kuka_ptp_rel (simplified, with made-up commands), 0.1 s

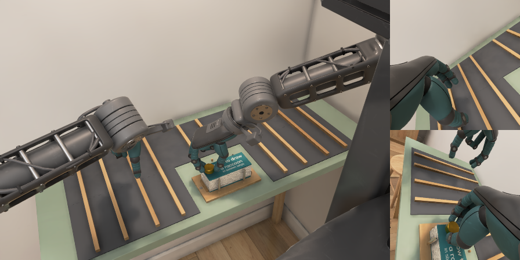R joints 102 29 -115 103 85 -33 17, 507 22 894, 1 0 -100, 47 88 0, 19, tips 15 29 124, 23 63 125, 6 63 125, -11 43 56. L joints 89 56 -93 121 50 -76 77, 536 199 947, 2 0 -100, -99 -12 -3, 61, tips 15 -9 124, 24 -85 125, 6 -85 125, -10 -40 66. Torso joints 370. Base. Camera -22 193 1469, 75 -20 -63, -31 -95 -6

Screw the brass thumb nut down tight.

R: PTP_REL {A1 -2.48, A2 0.14, A3 2.90, A4 1.42, A5 -7.96, A6 -5.73, A7 10.99}
R: GRIP(4.7)
L: PTP_REL {A1 -0.02, A2 0.06, A3 -0.03, A4 0.01, A5 -0.03, A6 0.04, A7 -0.03}
L: GRIP(60.9)
